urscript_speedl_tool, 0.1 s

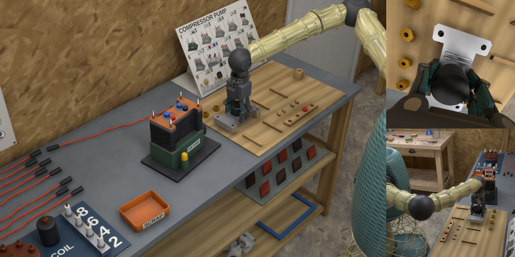R 157 1150 1564, 0 100 0, 70 0 -71, 59. Camera 1197, -1 62 79, 100 1 0

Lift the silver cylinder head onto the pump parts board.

speedl(in_tool([-0.004, 0.004, 0.021, 0.00, 0.00, 0.00]), a=5)
rq_move(64)
